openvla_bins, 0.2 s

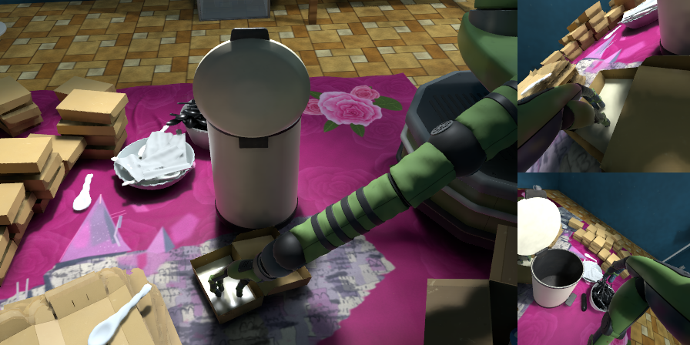R 166 -481 1137, 2 76 65, -100 6 -4, 118, tips 15 -28 141, 23 110 144, 6 110 144. L -32 304 1119, 0 76 65, 96 18 -20, 33, tips 20 -60 143, 23 -107 144, 6 -109 143. Camera 973, -2 -76 -65

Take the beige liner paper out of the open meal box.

128 128 128 128 128 128 255 128 128 128 128 128 128 128 128 128 128 128 128 128 128 128 54 128 130 129 128 133 128 128 135 128
